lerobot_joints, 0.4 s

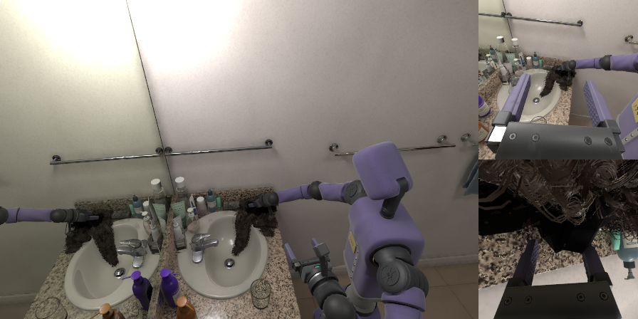R joints 34 51 -45 51 -164 35 71, 423 -484 900, 52 -53 -67, 71 70 1, 52. L joints 37 64 4 126 -51 54 -27, 292 114 1325, 29 -95 -7, -95 -29 -8, 68. Torso joints 469. Camera 409 561 1923, 7 -82 -57, -100 -5 -5
{"right_j1.pos": 34.3, "right_j2.pos": 50.6, "right_j3.pos": -44.7, "right_j4.pos": 51.0, "right_j5.pos": -163.8, "right_j6.pos": 35.1, "right_j7.pos": 71.2, "right_grip.pos": 76, "left_j1.pos": 36.9, "left_j2.pos": 64.0, "left_j3.pos": 3.6, "left_j4.pos": 126.4, "left_j5.pos": -50.9, "left_j6.pos": 54.5, "left_j7.pos": -27.4, "left_grip.pos": 100, "t1.pos": 469.2}

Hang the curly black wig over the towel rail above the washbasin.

{"right_j1.pos": 37.1, "right_j2.pos": 48.5, "right_j3.pos": -49.8, "right_j4.pos": 44.8, "right_j5.pos": -163.6, "right_j6.pos": 31.2, "right_j7.pos": 73.3, "right_grip.pos": 76, "left_j1.pos": 37.0, "left_j2.pos": 63.9, "left_j3.pos": 3.5, "left_j4.pos": 126.4, "left_j5.pos": -50.9, "left_j6.pos": 54.5, "left_j7.pos": -27.4, "left_grip.pos": 100, "t1.pos": 468.9}
